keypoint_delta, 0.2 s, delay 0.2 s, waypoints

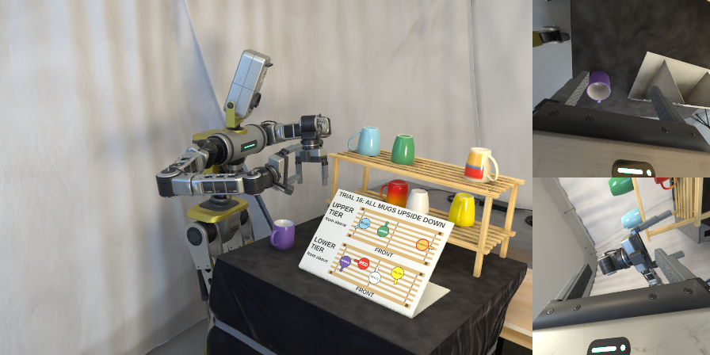R 118 452 1694, 68 -16 72, 0 98 22, 106. L 185 556 1817, 10 98 -15, 74 -17 -66, 102. Base. Camera 784, 1 29 96, 100 -3 0

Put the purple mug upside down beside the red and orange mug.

R500500501500500499500500500 L447577485467503479425469421 B500500500
